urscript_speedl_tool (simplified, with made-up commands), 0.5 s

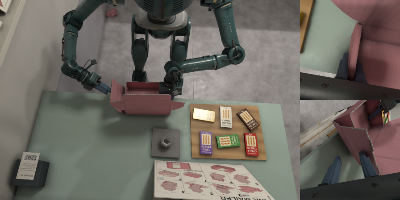R -207 969 444, 74 62 -27, 59 -78 -19, 41. L 104 1039 409, 1 89 -45, -100 3 5, 9. Base. Camera 1063, 0 93 38, 100 0 0

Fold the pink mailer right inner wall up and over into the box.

right: speedl(in_tool([-0.001, 0.084, 0.076, 0.30, 0.01, -0.20]), a=5)
right: rq_move(70)
left: speedl(in_tool([0.000, 0.000, 0.000, 0.00, 0.00, 0.00]), a=5)
left: rq_move(254)
set_base([0.000, 0.000, 0.000])
